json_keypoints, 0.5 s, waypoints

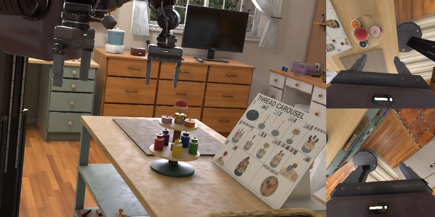R 366 -353 340, -1 0 -100, 0 -100 0, 110. L 424 147 281, 1 0 -100, -93 -38 -1, 80. Base. Camera 914 -1335 542, -30 93 -22, 94 33 13
{"right": {"points": [366.7, -353.0, 459.8, 366.0, -288.1, 339.7, 366.1, -418.1, 339.8]}, "left": {"points": [422.7, 146.5, 401.0, 377.2, 127.7, 280.6, 470.2, 165.5, 281.5]}, "base": [0.0, 0.0, 0.000]}

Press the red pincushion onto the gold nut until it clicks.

{"right": {"points": [366.5, -353.8, 459.2, 366.2, -288.4, 339.4, 366.1, -418.4, 339.0]}, "left": {"points": [365.4, 162.4, 409.0, 318.5, 143.8, 289.2, 411.9, 180.5, 288.9]}}
